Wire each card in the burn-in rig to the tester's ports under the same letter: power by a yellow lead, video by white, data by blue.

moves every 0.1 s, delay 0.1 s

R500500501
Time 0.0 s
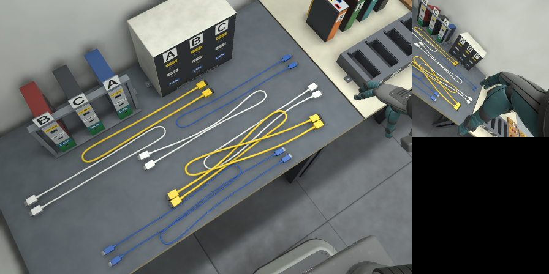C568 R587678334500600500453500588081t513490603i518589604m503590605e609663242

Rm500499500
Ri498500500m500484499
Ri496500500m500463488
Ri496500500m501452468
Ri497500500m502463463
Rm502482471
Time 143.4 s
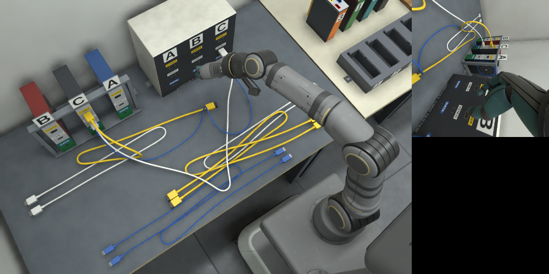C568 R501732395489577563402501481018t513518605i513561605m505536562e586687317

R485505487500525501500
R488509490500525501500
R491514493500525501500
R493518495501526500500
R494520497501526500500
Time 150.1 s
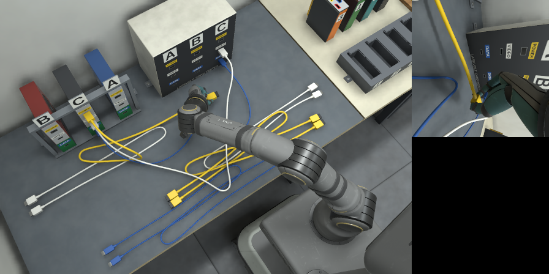C568 R503764391555577531451500587006t512527604i513554605m505537553e555701316

R507469505499475502500
R507469506499475502500
R507469506499475502500
R507470506499475502500
R507470506498475501500
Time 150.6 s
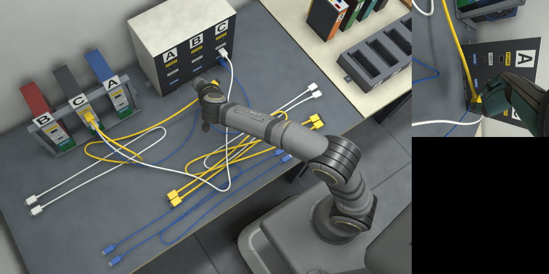C568 R504752393540579546425500566006t512527604i513554605m505537553e570691314

R507470506498476501500
R508469506498476501500
R508469507499476502500
R508470508499475502500
R508473509499475501500
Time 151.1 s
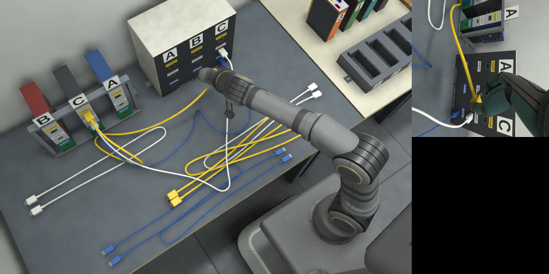C568 R507740396521581555407500537006t512527604i513554605m505537553e581687313

R510478512499476501500
R512484515498476501500
R515489519498475501500
R517494522498475501500
R518497525498474501500
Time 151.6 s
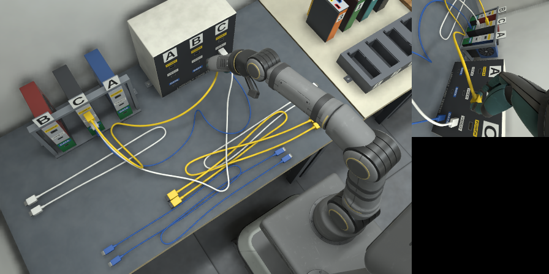C568 R510732400502582557400499505006t512527604i513554605m505537553e586686315

R519498526498474501500
R519500526498474501500
R519503524499474501500
R517508521499475501500
R515513519499476500500
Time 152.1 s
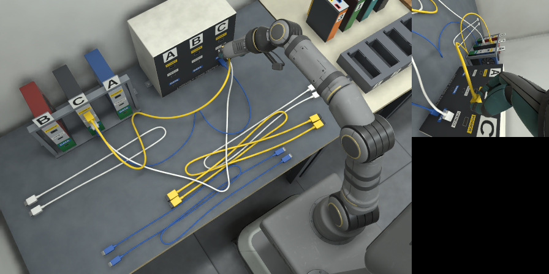C568 R517731410482584551404498471006t512527604i513554605m505537553e586690327

R510520517498478500500
R506524515498482500500
R502525515499487500500
R499521514499492500500
R497515512
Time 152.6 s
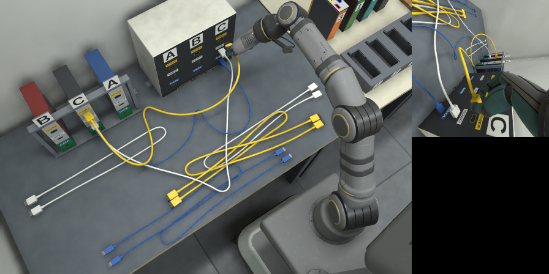C568 R520739416468585542417496445006t512527604i513554605m505537553e586699341

R496509509500498500500
R497504505
hold
R500500501
hold
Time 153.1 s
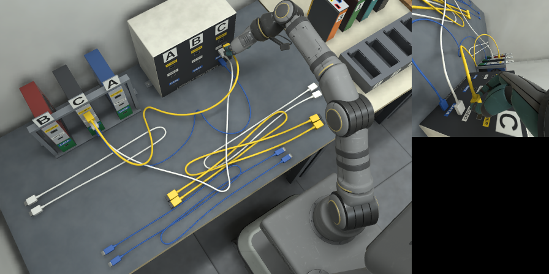C568 R519743420467585541419496441006t512527604i513554605m505537553e584703346

hold
R499500502
R497500504
R495501506
R495502507
R496501507
R497500506
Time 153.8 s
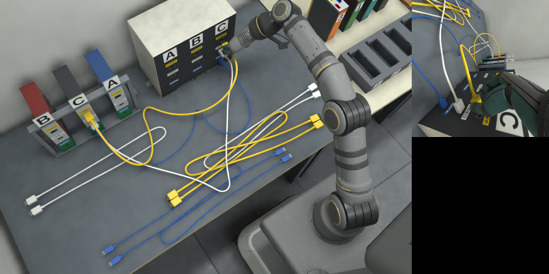C568 R518743421467585541419496441006t512527604i513554605m505537553e583705348

R497500506
R497500505
R498500505
R498500505
hold
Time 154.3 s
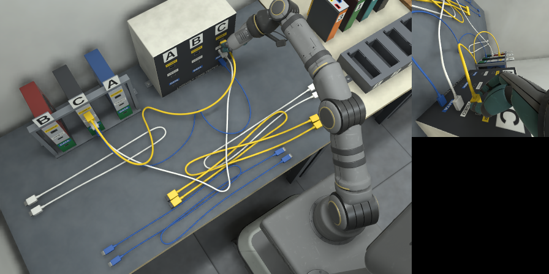C568 R516744423467585541419496441006t513527604i513554605m505537553e582708350

Rt502529487i505471487
hold
hold
hold
hold
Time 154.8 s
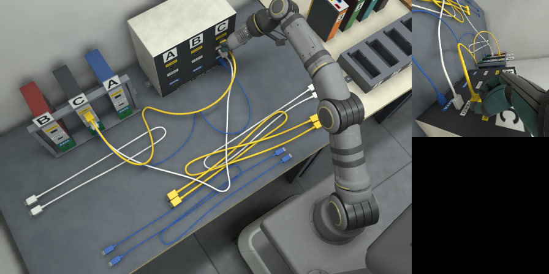C568 R516744424467585541419496441006t513527604i514554605m505537553e581709351

R499500503t502532484i505468483
R499499505t503534482i505466481
R499499507t503535481i506465480
R499500509
R499500510
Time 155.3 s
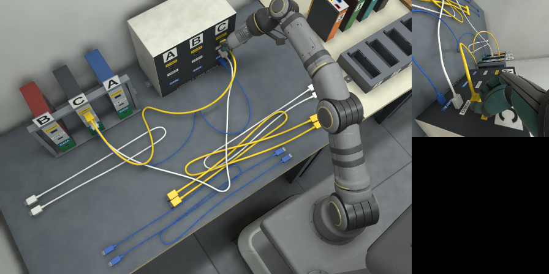C568 R516743424466585541419496441006t513528604i514554605m505537553e581710351

R499500510
R499499509
R499500509t504534481
R499502508
R498504508
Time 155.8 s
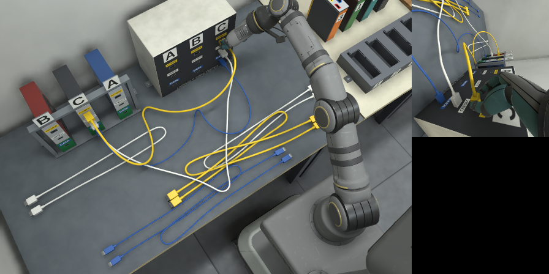C568 R516742425466585540420496441005t514529604i514555606m505537553e580713353

R498506507
R498507507
hold
R499503508
R499499507
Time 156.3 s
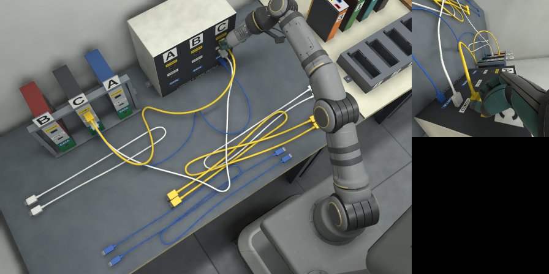C568 R516744425466585540420496441005t515529604i514555606m505537553e580713353

R500497507
hold
R500500506
R500503506
R500506505
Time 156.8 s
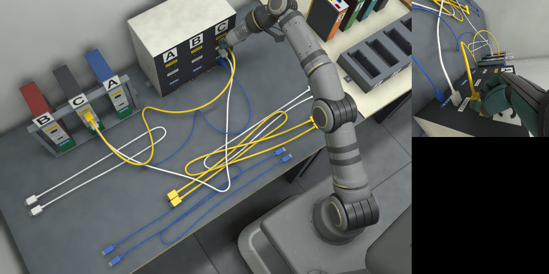C568 R515743426467585540420496441005t515529604i514555606m505537553e580714354

hold
hold
R500502506
R500501506
R501501505
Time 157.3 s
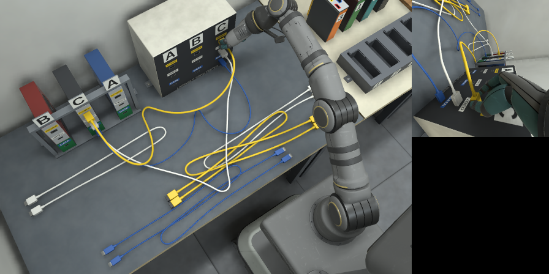C568 R515743426466585541419496441005t514529604i513555606m505537553e580713353

R501500503
R501500500
R501500498
R501500498
hold
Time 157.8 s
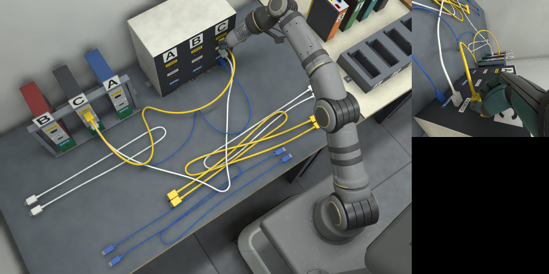C568 R516743425467585541419496441005t513528604i513555605m505537553e580712352

R501499499
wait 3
Rt506534481
Rt504527488i505472488
Rt501510497i501490497
Rt500499500i500501500
Rt500499500i500501500
Rt500499500i500502500
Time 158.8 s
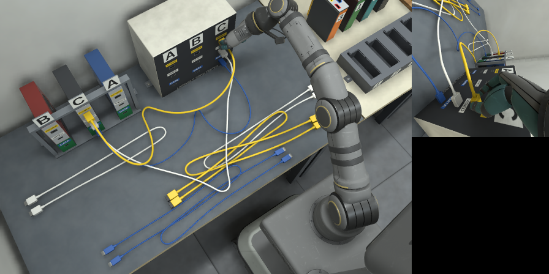C568 R516743425467585541419496441007t513527604i512556606m505537553e581711352

Rt500498500i500502500
Rt500494499i500505499m500500501
Rt500491500m500499505
Rt500494500i500502500m500499506
Ri500499500m500499506
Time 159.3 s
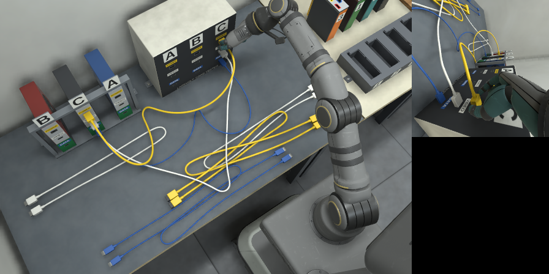C568 R516743425467585541419496441017t512520604i512562605m505537556e581711352

Rm500500505
R502497498
R504493495
R507486489
R511479483t500503500i500498500
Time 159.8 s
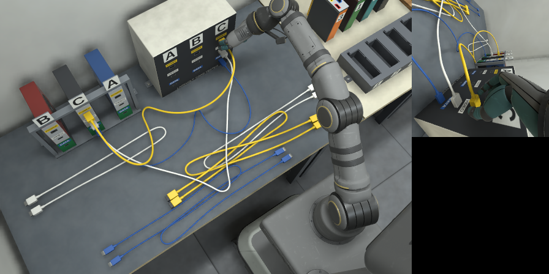C568 R516742424467585541419496442018t512518604i512560605m505536562e581710351

R515471477t501505499i501496499
R519466472t502516496i502485496m500500498
R520465471t500503500i500497500m500500501
R518466472t501513497i501488497m500500499
R515473478t499493502i499507502m500500502
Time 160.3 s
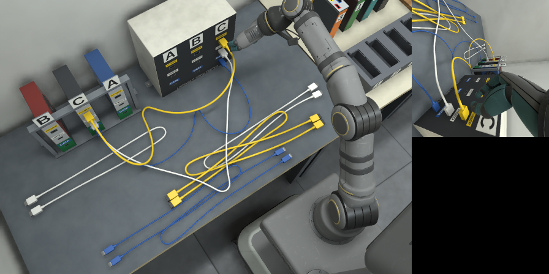C568 R523730415467585541419496442004t513527603i513552604m505536561e586699342

R510480484m500500501
R506489491
hold
hold
hold
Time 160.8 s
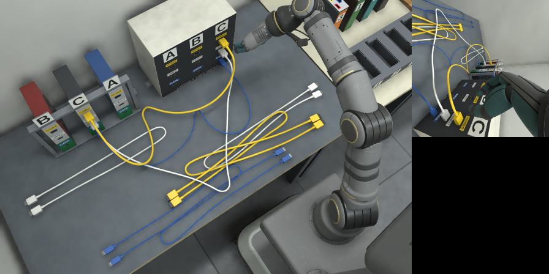C568 R526724409467585541419496442013t512521604i513558605m506536562e589694335

B500499500
B500490501
B501476501
B501463502
B501461502
B501470502
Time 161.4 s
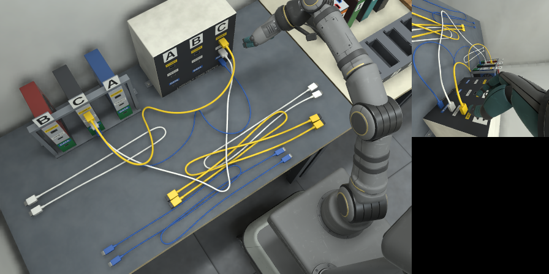C568 R534724415466585541419496441013t512521604i513558605m506536562e595694340

hold
hold
hold
hold
hold
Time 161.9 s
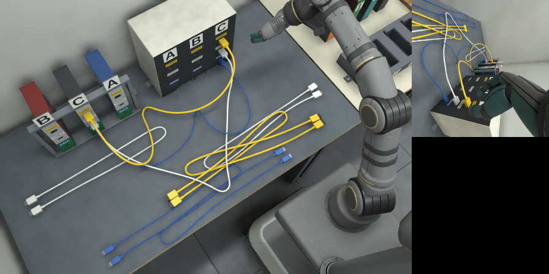C568 R538724418466585541419496441013t512521604i513558605m506536562e601694344

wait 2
R500500500
R499502498499500499500
R497505493496501497500
R493510486492503493500
R490516477488505489500
R487522468485507485500
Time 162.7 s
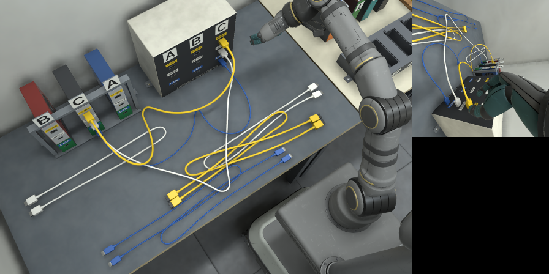C568 R537725416469587538419497442013t512521604i513558605m506536562e601694344

R486527459483510481500
R487530451482513476500
R489532445482516472500
R492533440483519469500
R496532436486523466500
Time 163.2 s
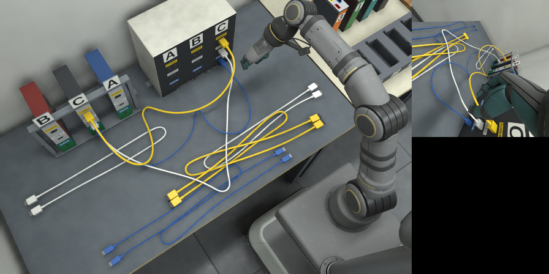C568 R533736399498598520412508454013t512521604i513558605m506536562e596692338

R500531434491526464500
R505529434497529463500
R510526437504531464500
R514523441511532466500
R517520446518533469500
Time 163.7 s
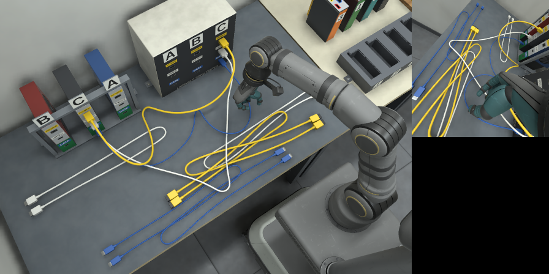C568 R535749373548588500414547483013t512521604i513558605m506536562e593689328

R518517452524532474500
R518514458530531480500
R517511465534528487500
R516509472537525494500
R513507478537521500500
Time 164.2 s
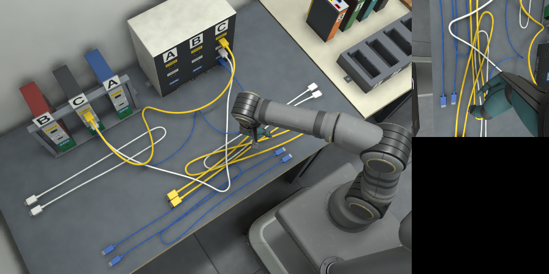C568 R543755353575566498439570536013t512521604i513558605m506536562e594686318

R510504483537518505500
R507502486535514510500
R504500489532511513500
R502499491528508515500
R500499493524505516500
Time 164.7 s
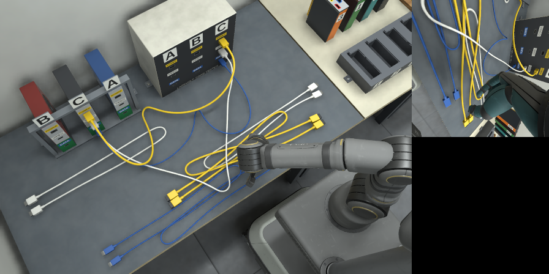C568 R546757346572569513450537578013t512521604i513558605m506536562e600684311

R498498495520503515500e510499497
R498498496515502513500e508499500
R498498497511501511500
R498499498508501508500
R499499499504500504500
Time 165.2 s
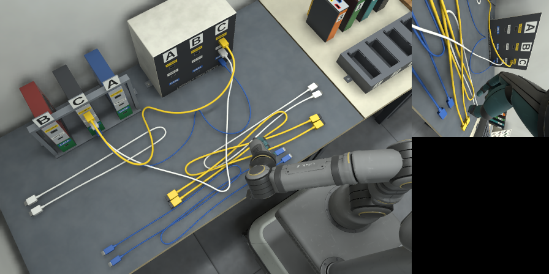C568 R545756344558576529450505587013t512521604i513558605m506536562e604684310

hold
hold
hold
R500503501
R500506501
R500511501
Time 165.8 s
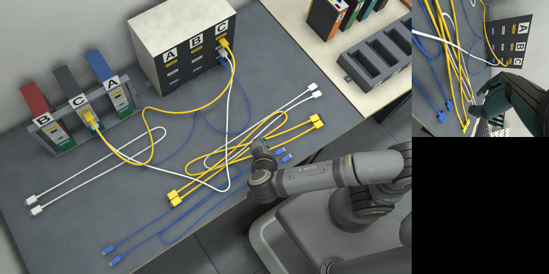C568 R545757344556577532450500587013t512521604i513558605m506536562e604684310

R500515501
R501518501
R500519501
R500515501
R500512501
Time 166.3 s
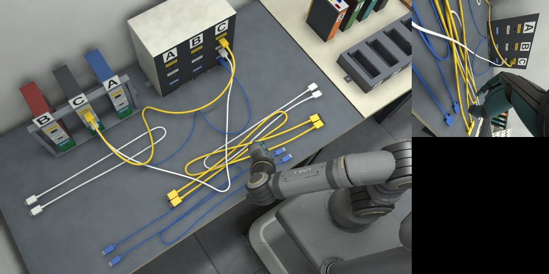C568 R545763344556576532450500587013t512521604i513558605m506536562e601684309

hold
hold
hold
hold
R501502502t500503500i500498500
R502505502t500505500i500496500
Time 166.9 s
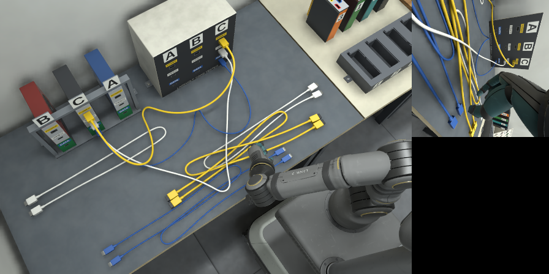C568 R545765344556576532450500587013t512521604i513558605m506536562e600684309

R503509503t500505500
R503511503500500501500i500496500
R503513503t500503499i500497499
R504513503t501512496i502488496m500500498
R504514503t500502500i500498500m499500500
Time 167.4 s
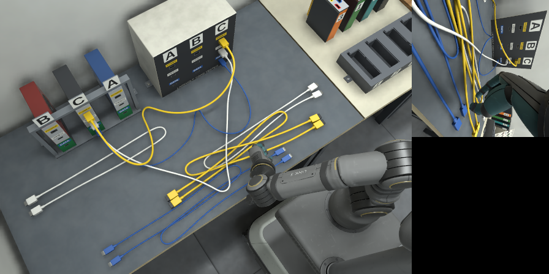C568 R546769345555577532450500587005t513527604i513552605m506536562e598685310

R505515504t501510497i501490497m500500498
R508517505t502516493i503485493m500500497
R511518507t500495502i499504502m500500501
R511515507t499490503i498509503
R509512506t499489503i498511503m500500502
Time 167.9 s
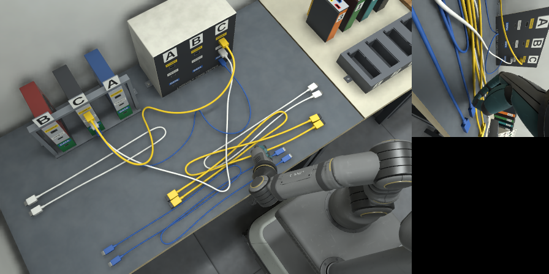C568 R549776346555577532450500587000t513534603i514546604m505536561e596685310

R506507505t500491501i499508501
hold
R502501503
R502500503
R503500503
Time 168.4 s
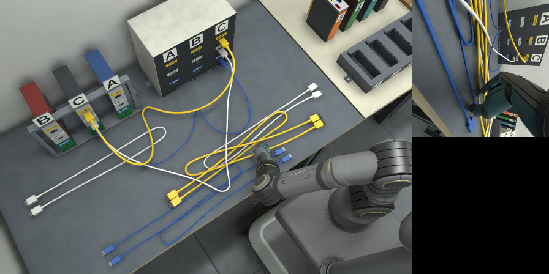C568 R550778348555577532450500587010t512523604i513555605m505536562e596685310

R505500504t500498500i500501500
R507500504
R509501505i500501500
R509500505t501499500
R508500505
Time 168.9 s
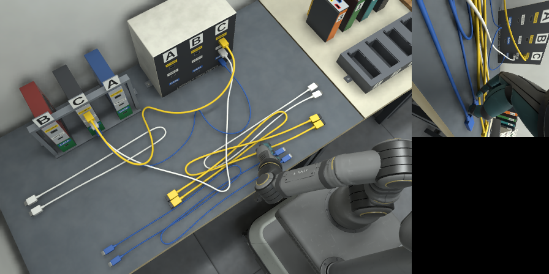C568 R553778349555577532450500587012t512522604i513556605m505536562e597685310

Rt501500500
hold
hold
Rt500502501i500497500
Rt500505500i500495500
Ri500494500
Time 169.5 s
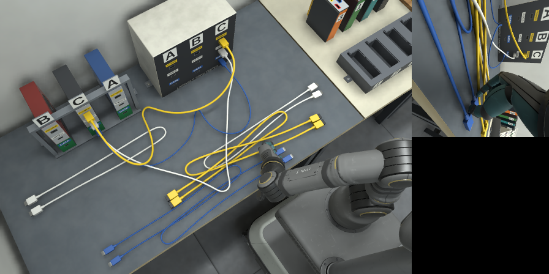C568 R554778350555577532450500587012t512522604i513556606m505536562e599685310

Rt501506500i501494500
Rt501505500i501494500
Rt501504499i501493498
Rt502515494i503483493m500500498
Rt503525489i505474487m500500497
